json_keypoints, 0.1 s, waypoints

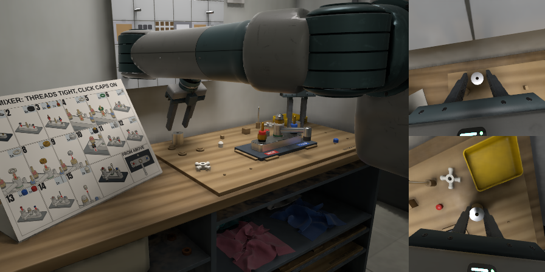R 703 -362 37, 0 0 -100, -46 -89 0, 38. L 826 102 80, 47 2 -88, 5 -100 0, 55. Base. Camera -225 639 398, 81 -50 -29, -53 -85 0
{"right": {"points": [703.2, -361.2, 157.5, 716.1, -335.9, 37.4, 689.7, -387.4, 37.6]}, "left": {"points": [770.0, 98.6, 185.7, 828.0, 63.9, 79.6, 824.1, 139.1, 79.6]}, "base": [0.0, 0.0, 0.000]}

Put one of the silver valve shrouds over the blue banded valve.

{"right": {"points": [692.0, -342.4, 197.5, 702.2, -321.4, 77.4, 680.2, -363.9, 77.6]}, "left": {"points": [769.9, 98.7, 185.8, 828.0, 64.1, 79.7, 824.1, 139.2, 79.7]}, "base": [-0.2, 0.0, 0.000]}
